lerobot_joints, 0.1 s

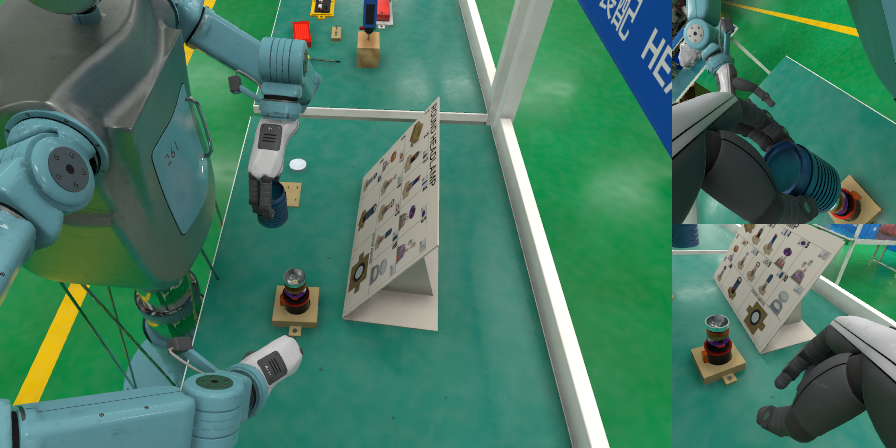R joints 29 97 -58 120 133 -32 -37, 301 -308 183, -27 40 -88, 83 56 0, 12, tips 16 28 124, 15 66 125, 6 43 74. L joints 56 5 -53 121 67 -97 -3, 285 -66 289, 1 2 -100, 11 99 2, 47, tips 15 -14 124, 24 -76 125, 7 -77 125. Torso joints 380. Base. Camera 414 -670 904, -2 67 -75, 100 4 1
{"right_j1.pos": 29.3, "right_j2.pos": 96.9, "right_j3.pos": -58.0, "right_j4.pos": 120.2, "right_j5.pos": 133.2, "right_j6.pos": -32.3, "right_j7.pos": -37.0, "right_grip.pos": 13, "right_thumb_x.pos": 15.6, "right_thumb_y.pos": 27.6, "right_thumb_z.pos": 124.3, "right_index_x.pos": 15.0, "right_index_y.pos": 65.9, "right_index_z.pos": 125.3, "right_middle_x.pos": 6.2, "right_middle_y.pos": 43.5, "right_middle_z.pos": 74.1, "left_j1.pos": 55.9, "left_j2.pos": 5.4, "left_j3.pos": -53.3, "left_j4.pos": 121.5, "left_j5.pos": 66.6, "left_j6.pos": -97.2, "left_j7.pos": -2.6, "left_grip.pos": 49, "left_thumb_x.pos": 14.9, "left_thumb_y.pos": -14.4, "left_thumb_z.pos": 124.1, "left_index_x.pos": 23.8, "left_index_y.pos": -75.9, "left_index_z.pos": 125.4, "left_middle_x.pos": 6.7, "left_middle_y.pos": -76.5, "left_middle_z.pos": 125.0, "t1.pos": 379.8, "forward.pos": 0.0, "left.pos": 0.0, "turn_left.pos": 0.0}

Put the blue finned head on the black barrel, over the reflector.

{"right_j1.pos": 29.3, "right_j2.pos": 97.0, "right_j3.pos": -58.0, "right_j4.pos": 120.3, "right_j5.pos": 133.3, "right_j6.pos": -32.2, "right_j7.pos": -37.0, "right_grip.pos": 12, "right_thumb_x.pos": 15.8, "right_thumb_y.pos": 27.6, "right_thumb_z.pos": 123.9, "right_index_x.pos": 14.7, "right_index_y.pos": 65.7, "right_index_z.pos": 125.2, "right_middle_x.pos": 6.6, "right_middle_y.pos": 44.0, "right_middle_z.pos": 74.3, "left_j1.pos": 58.3, "left_j2.pos": 4.2, "left_j3.pos": -60.7, "left_j4.pos": 119.9, "left_j5.pos": 67.3, "left_j6.pos": -90.2, "left_j7.pos": -2.4, "left_grip.pos": 34, "left_thumb_x.pos": 16.0, "left_thumb_y.pos": -32.8, "left_thumb_z.pos": 121.1, "left_index_x.pos": 22.7, "left_index_y.pos": -66.7, "left_index_z.pos": 124.1, "left_middle_x.pos": 6.4, "left_middle_y.pos": -67.1, "left_middle_z.pos": 122.7, "t1.pos": 378.9, "forward.pos": 0.0, "left.pos": 0.0, "turn_left.pos": 0.0}
